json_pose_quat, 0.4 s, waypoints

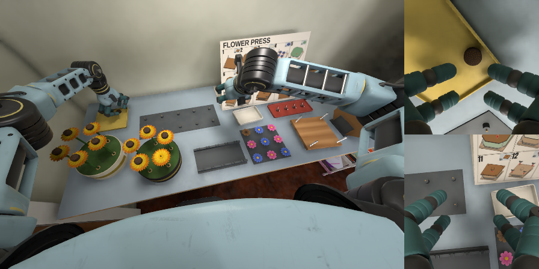R 488 -171 182, 55 -1 -84, -2 -100 0, 58, tips 19 -37 131, 19 37 131, -19 37 131, -19 -37 131. L 619 335 24, 0 0 -100, 79 -61 0, 30, tips 19 23 109, 19 -23 109, -19 -22 109, -19 22 109. Base. Camera 121 -10 549, 50 -7 -86, -14 -99 0
{"right": {"position": [0.488, -0.171, 0.182], "rotation": [0.002, 0.958, -0.008, 0.286], "gripper": 0.058, "thumb": [0.019, -0.037, 0.131], "index": [0.019, 0.037, 0.131], "middle": [-0.019, 0.037, 0.131], "ring": [-0.019, -0.037, 0.131]}, "left": {"position": [0.619, 0.335, 0.024], "rotation": [0.000, -0.896, -0.443, -0.001], "gripper": 0.030, "thumb": [0.019, 0.023, 0.109], "index": [0.019, -0.023, 0.109], "middle": [-0.019, -0.022, 0.109], "ring": [-0.019, 0.022, 0.109]}, "base": [0.000, 0.000, 0.000]}

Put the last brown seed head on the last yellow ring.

{"right": {"position": [0.487, -0.170, 0.182], "thumb": [0.019, -0.037, 0.132], "index": [0.019, 0.037, 0.132], "middle": [-0.019, 0.037, 0.132], "ring": [-0.019, -0.037, 0.132]}, "left": {"position": [0.610, 0.339, 0.031], "rotation": [0.001, -0.977, -0.213, -0.002], "gripper": 0.028, "thumb": [0.019, 0.022, 0.109], "index": [0.019, -0.022, 0.109]}}
